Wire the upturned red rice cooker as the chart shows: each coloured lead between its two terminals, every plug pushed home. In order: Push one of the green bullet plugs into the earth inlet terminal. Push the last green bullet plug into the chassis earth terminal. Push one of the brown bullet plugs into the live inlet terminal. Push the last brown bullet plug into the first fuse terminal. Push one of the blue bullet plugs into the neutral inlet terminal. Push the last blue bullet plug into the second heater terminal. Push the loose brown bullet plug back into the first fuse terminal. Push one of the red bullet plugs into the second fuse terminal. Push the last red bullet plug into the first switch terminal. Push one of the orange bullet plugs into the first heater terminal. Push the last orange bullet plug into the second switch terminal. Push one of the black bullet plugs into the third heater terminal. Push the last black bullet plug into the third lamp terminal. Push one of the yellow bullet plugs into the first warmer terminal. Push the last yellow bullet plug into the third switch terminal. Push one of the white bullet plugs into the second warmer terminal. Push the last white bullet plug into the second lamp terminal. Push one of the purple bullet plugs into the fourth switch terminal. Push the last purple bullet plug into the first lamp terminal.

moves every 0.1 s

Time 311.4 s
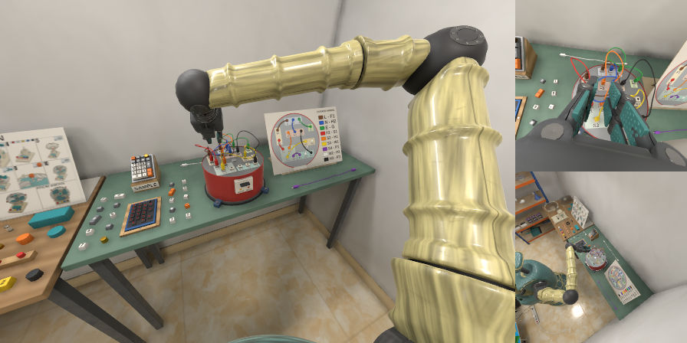C534 R456554390491571570599500513021e581502350 E482534

R457500545488522500500e426499517
R457501546488522501500e426506515
R457502545488522502500e427512513
R458504544489521503500e429518512
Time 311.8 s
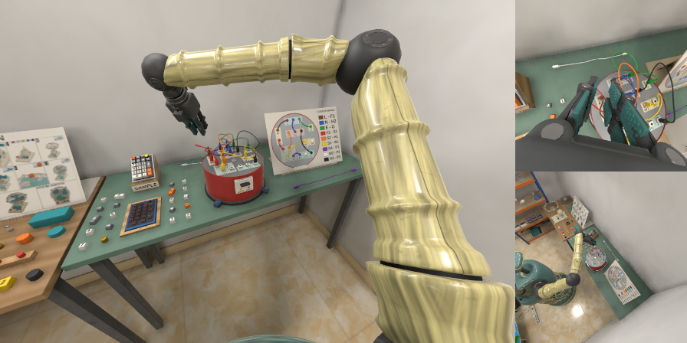C534 R438554409511584554598500480021e550503356 E482534

R459508544489521504500e429524511
R461515542489522505500e431530510
R463522539490521506500e434536508
R466530536491521507500e439541506
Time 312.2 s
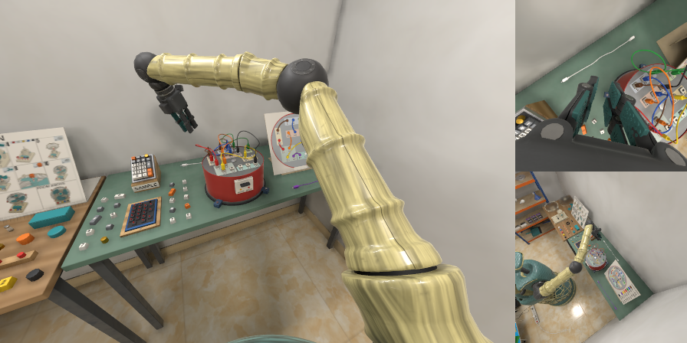C534 R421560427520593532587499450021e519516359 E482534

R469538534492521508500e442546504
R474546529495521511500e460544506
R478552524498521515500e485539510
R483555520498521515500e495536511
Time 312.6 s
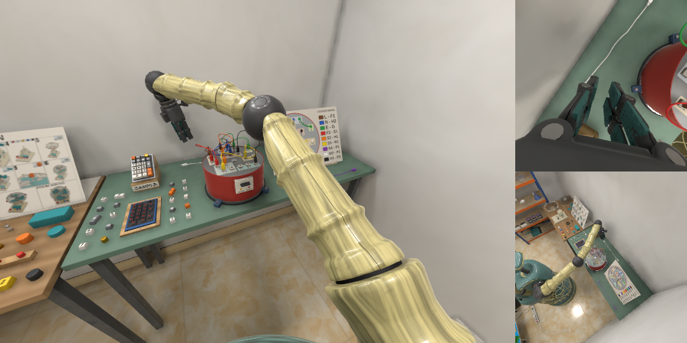C534 R409579439512598516566504425021e501535362 E482534

R486557517495521513500e489540510
R487558513492520509500e482544505
R491552509490517506500e479543501
R495541504493512504500e486532501
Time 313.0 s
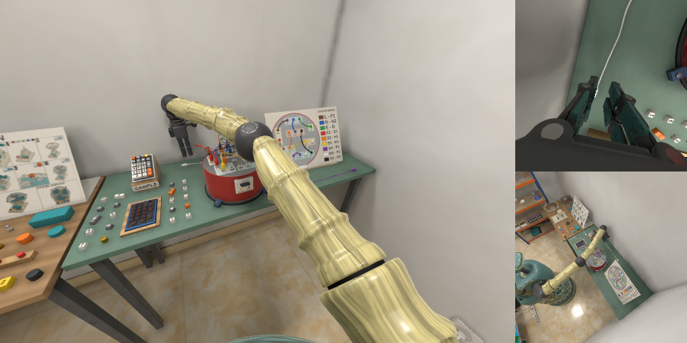C534 R404602444501600502541502409021e493553364 E482534

R498530502497506502500
R500518501500502501500
R500507500
hold
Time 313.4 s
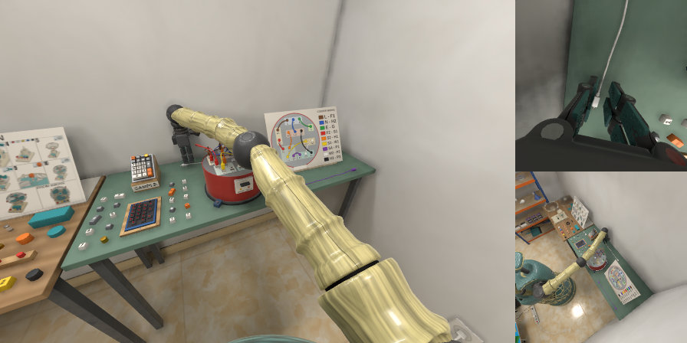C534 R403611445499600500536500407021e493558364 E482534

hold
hold
R500501501
R500504501
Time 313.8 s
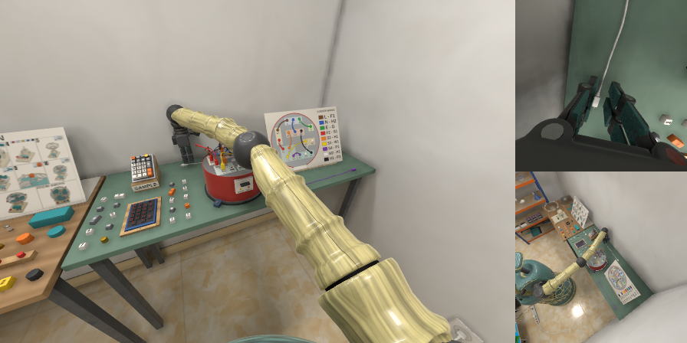C534 R403611445499600500536500407021e493558365 E482534

R500506501
R500505501
R500504500
R500505500
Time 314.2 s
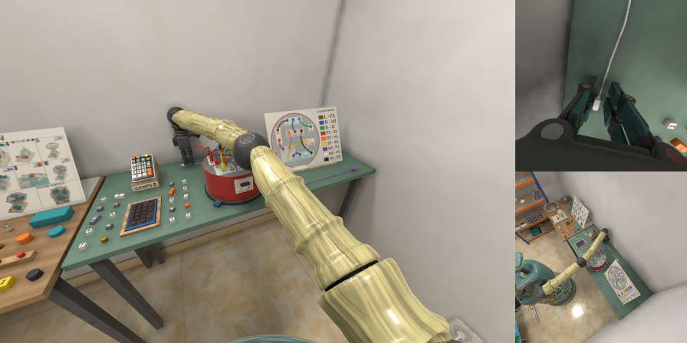C534 R403613446499600500536500407021e493559365 E482534

R501506500
R500505500
R500503500
R500503500
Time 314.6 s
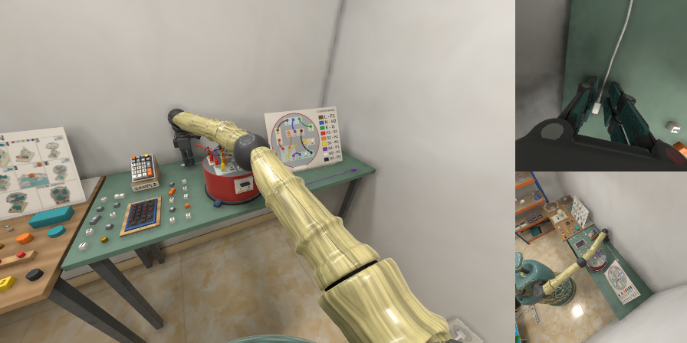C534 R403615446499600500536500407021e493560365 E482534

R500503500
R500502500
R500502499
R500502499
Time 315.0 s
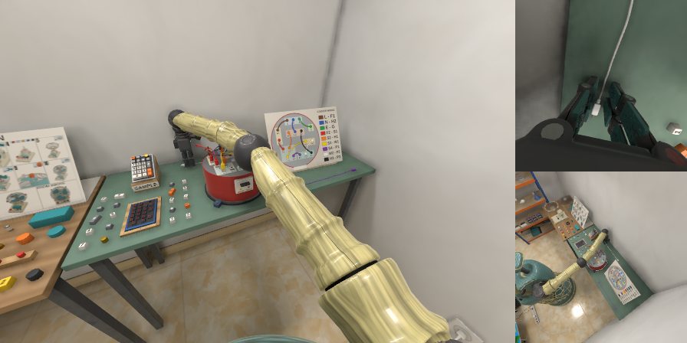C534 R403616446499600500536500407021e493560365 E482534

R500500500
hold
hold
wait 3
R500500500500500500488
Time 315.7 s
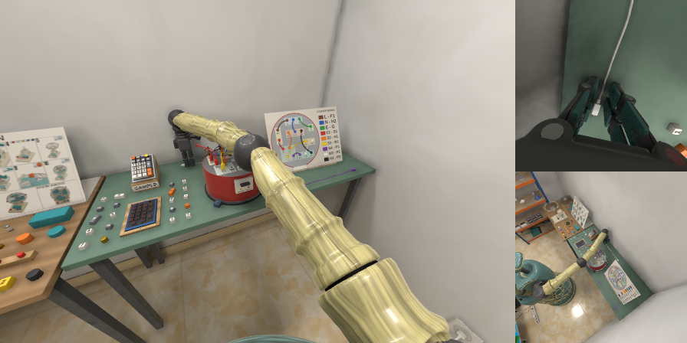C534 R403616446499600500536500407021e493560365 E482534

hold
R500499499
hold
R500499500
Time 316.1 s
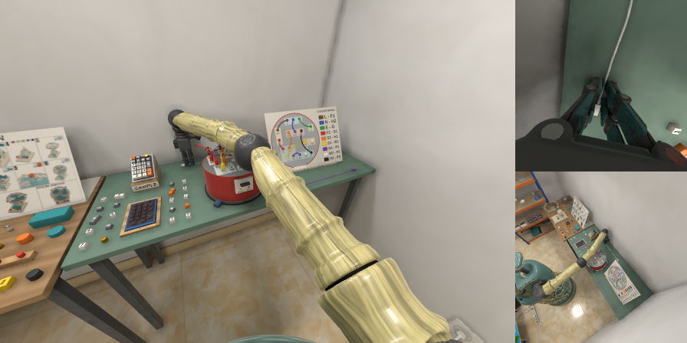C534 R403616445499600500536500407010e493560365 E482534

R500500500500500499497
R500500500
hold
hold
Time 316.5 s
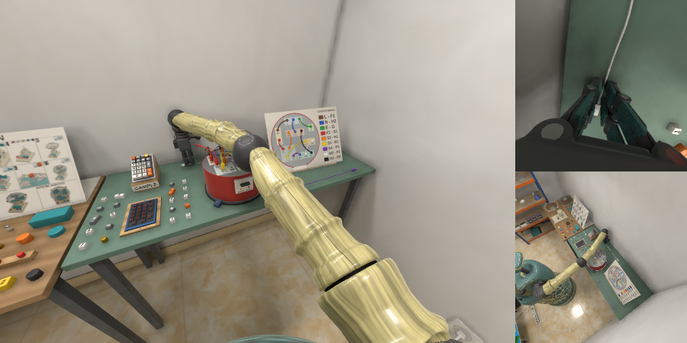C534 R403616446500600500536500407010e492560365 E482534

hold
R501484500
R505467501500499500500
R516453504501496499500
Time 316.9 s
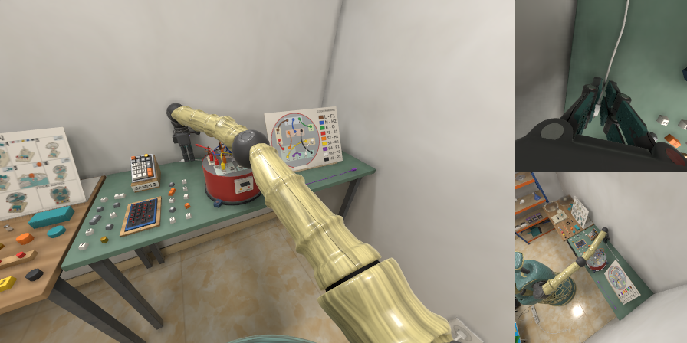C534 R405607446500600500538500407010e492557364 E482534

R528451508502492497500
R536452511502489496500e522473504
R539454512502488495500e523476503
R540455512502488495500e524476502
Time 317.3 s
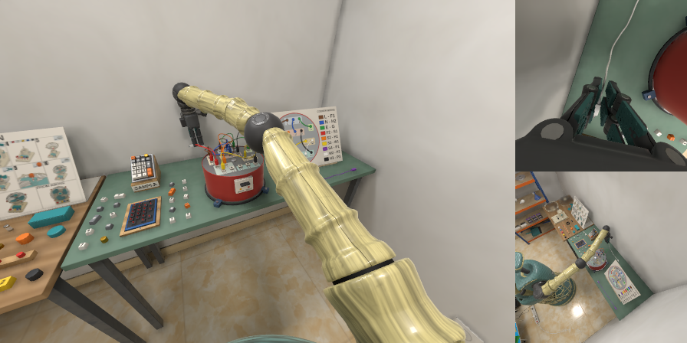C534 R420587451506600505552501415010e502545365 E482534

R541455512502488495500e524474500
R541455512503488495500e524474500
R540456511503488495500e524475499
R540456511503488495500e526477497
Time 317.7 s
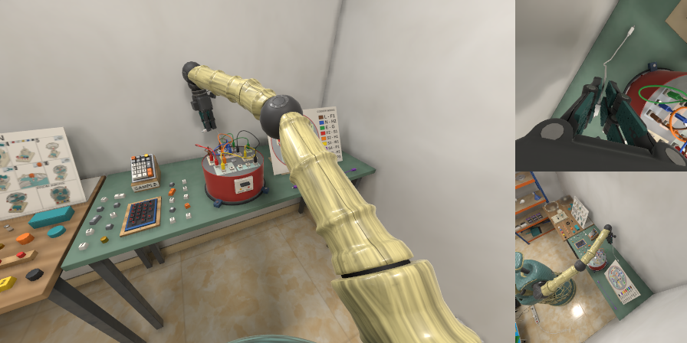C534 R438567456511599511567501426010e513533366 E482534

R542457509504487495500e531475498
R543461506505484495500e542473498
R542466501505480496500e551474498
R538474498505476496500e556478497
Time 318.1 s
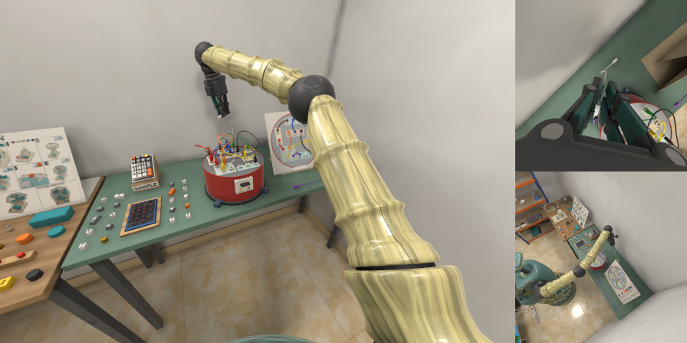C534 R456552459513597522584501446010e531522365 E482534

R531483494506473496500e557483496
R526489492507472497500e559488496
R525493489507472498500e560493495
R525495486507472499500e562496493
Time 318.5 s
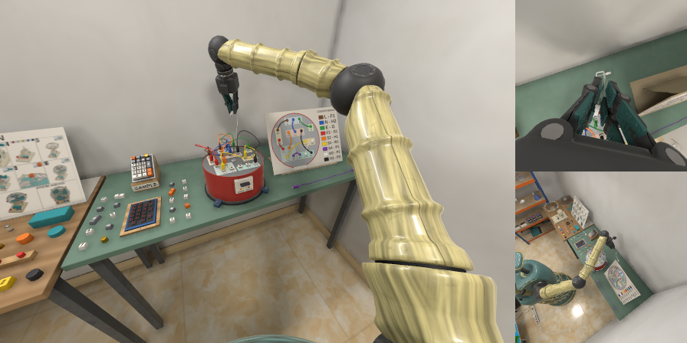C534 R468547455505593537599500485010e557516364 E482534

R523497483507472499500e561501492
R521497480509473500500e561505491
R518499479511475502500e562510489
R515499477513476504500e562514487
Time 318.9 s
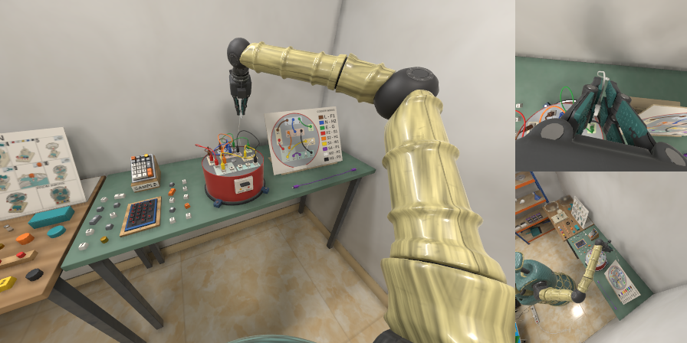C534 R476546447487585550597500525010e584518360 E482534

R512500475515476505500e561518486
R508501475516477507500e559523485
R506502474516478509500e556528484
R506505474515479510500e553533484
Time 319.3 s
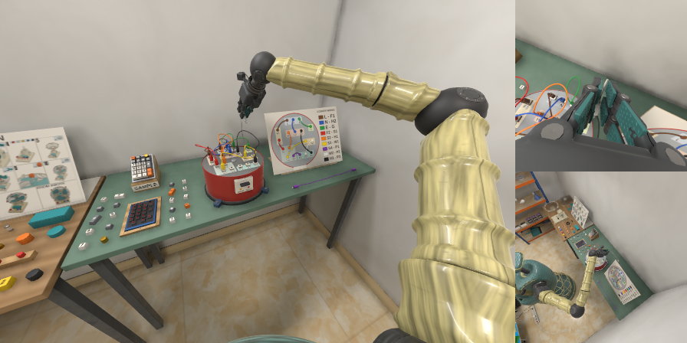C534 R480547436460569561583499555010e609527354 E482534

R507507473514478512500
R509511470513477513500
R511517466511478513500
R513523463508480511500
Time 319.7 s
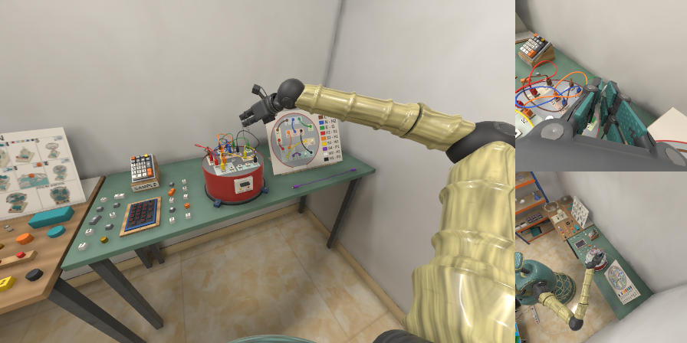C534 R485552422431548554562499579010e631543345 E482534

R514529463505483508500e540539475
R510533473503489506500e527532482
R505535487501494503500e515521490
R500529496e507515497
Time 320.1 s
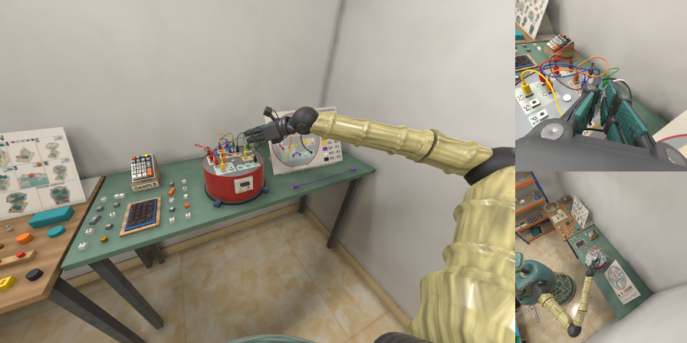C534 R489566412421541546550499587010e644556337 E482534

R500520499e503508499
R500512500499499500500
hold
hold
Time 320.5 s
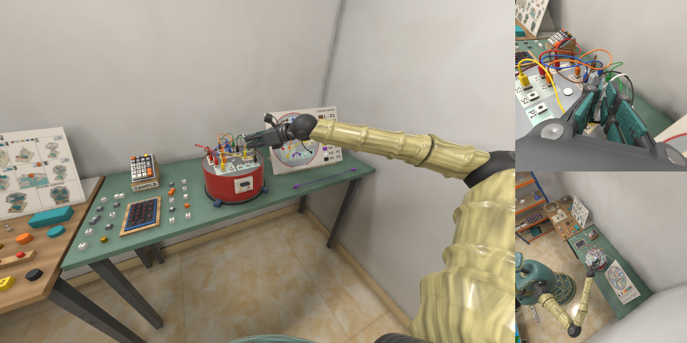C534 R489570412421541545549500587010e644558337 E482534

hold
hold
hold
R499500499
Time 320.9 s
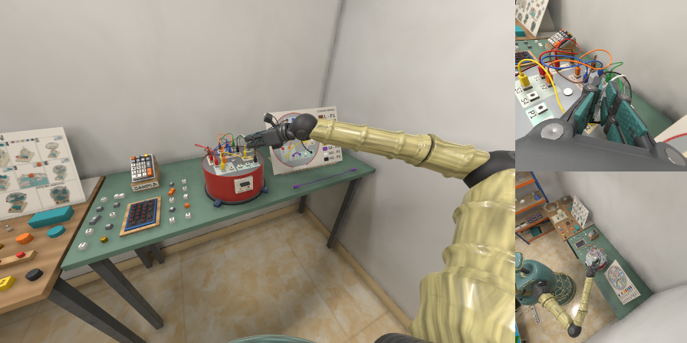C534 R489570412421541545549500587010e644558337 E482534

hold
hold
R499499500
hold
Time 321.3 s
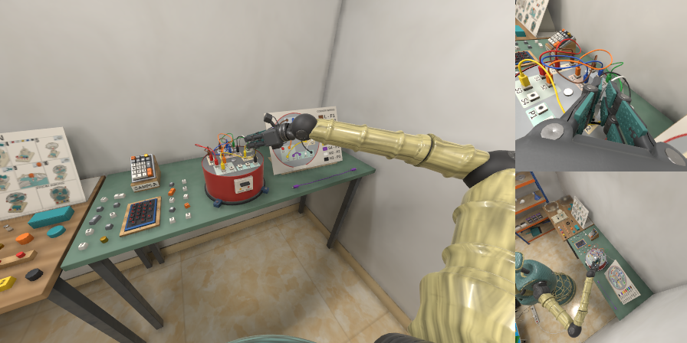C534 R489570412421541545549500587010e644558337 E482534

hold
hold
hold
hold
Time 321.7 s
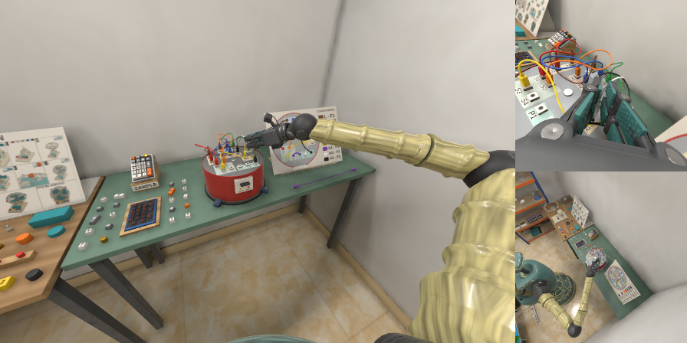C534 R489570412421541545549500587010e644558337 E482534

hold
R499500500
R499504501
R499508501
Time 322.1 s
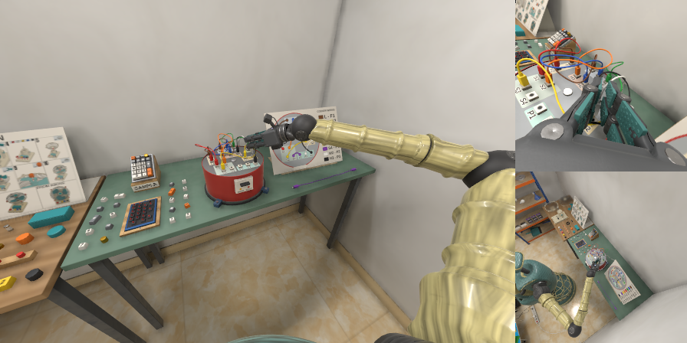C534 R489571412421541545549500587010e644558337 E482534

R500509501
R500508499
R501504498
R503502497500500500500
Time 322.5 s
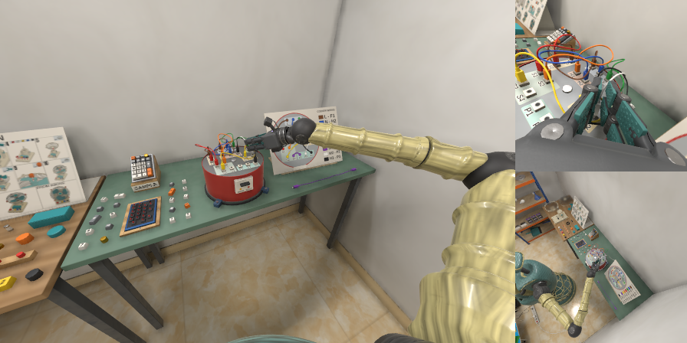C534 R489573412420541545549500587010e644559337 E482534

R504501497
R505501496
R506502496
R506503496
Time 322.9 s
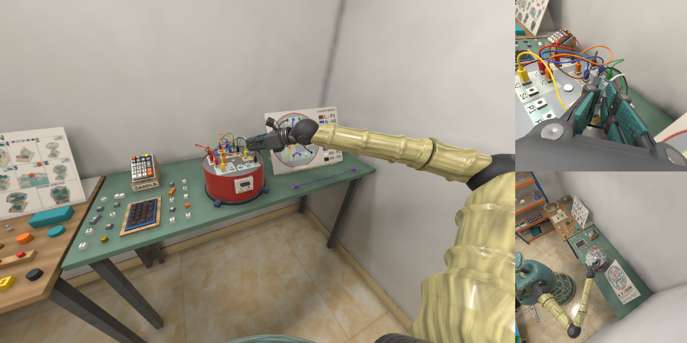C534 R491573412420539545549500587010e646560336 E482534

R505505496499500499506
R504507496499500499490
R503508497
R501509499498500498500
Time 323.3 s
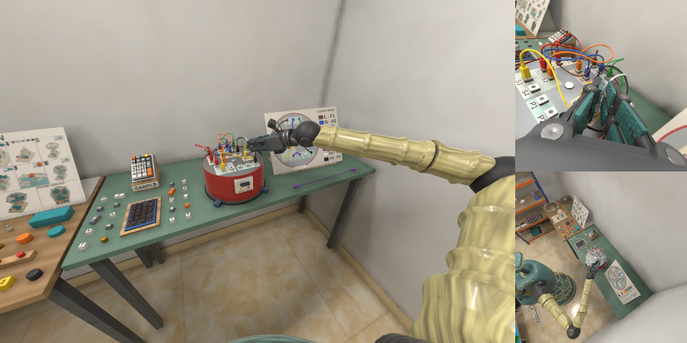C534 R492574411420538546549499587010e647561335 E482534

R500510499
R500510499
R500509499
hold
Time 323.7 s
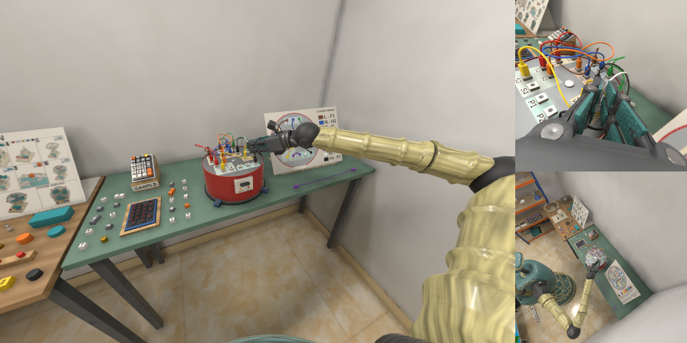C534 R492575411420539546549499587010e647561335 E482534

R500505499
R500503499
R500502499
hold
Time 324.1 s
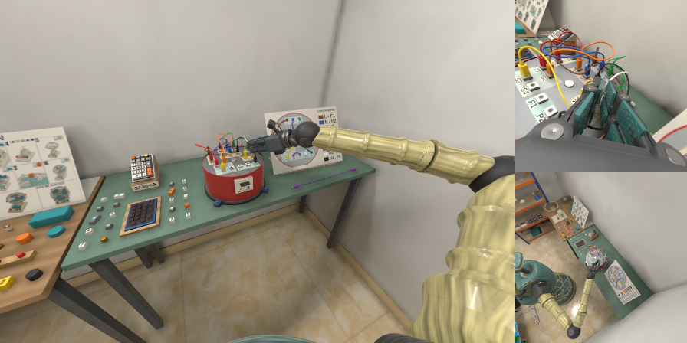C534 R492575411420540545549500587010e647561335 E482534

hold
R500500500500500500500
hold
hold
hold
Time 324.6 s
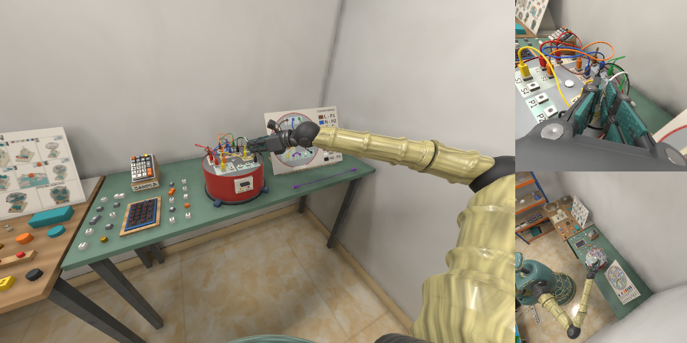C534 R492575411420540545549500587010e647561335 E482534

R500500500500500500510
R500500500500500500507
hold
R499499499
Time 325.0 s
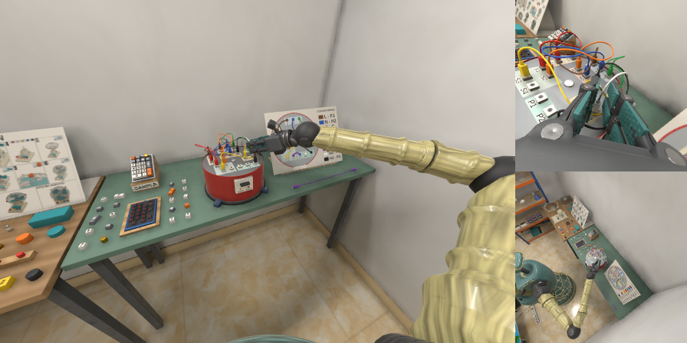C534 R492575411420540545549500587017e647561335 E482534

R502496497500500499500
R512489491499499498500
R519480489498497497500
R518473491497492495500e506500492
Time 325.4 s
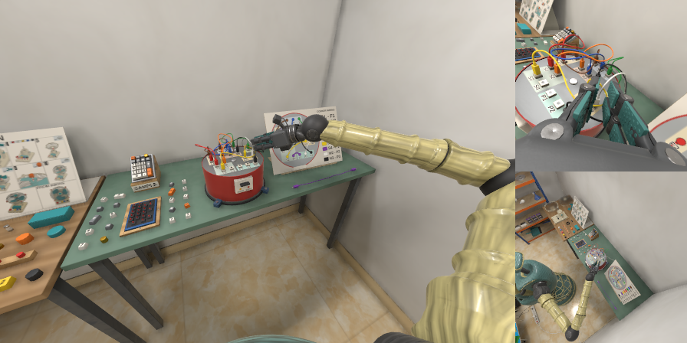C534 R497569408420543542546500589017e650560331 E482534

R511471494495487492500e498497502
R507469499494484491500e490490510
R501461511494480489500e474482526
R493459525494477486523e456474541
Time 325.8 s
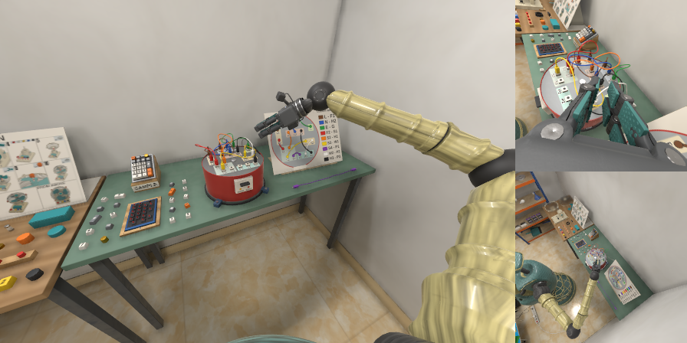C534 R500554410420558517523502597018e645557335 E482534

R484469536495476485500e443473549
R481480542496478486500
R480489544498479486500
R480495544499479486500
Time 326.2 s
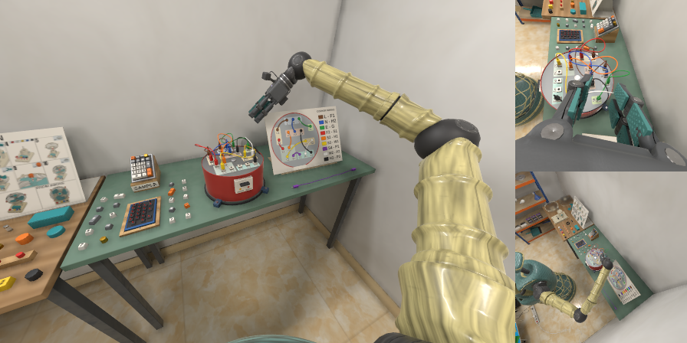C534 R493546428433573489490505599040e619545355 E482534

R480500542500480486500e424482537
R480504541501481487500e422487532
R481508540502481487500
R481514537504481487500
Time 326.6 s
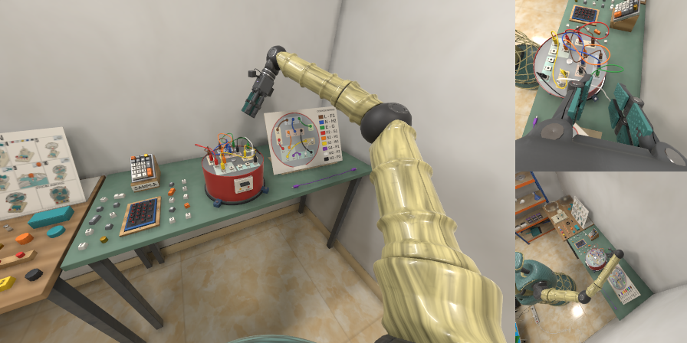C534 R485548445453584473463509592040e586539368 E482534

R482520535506480487500
R484530532510479486500
R486541527515477486500
R490549519515476486500e469510505
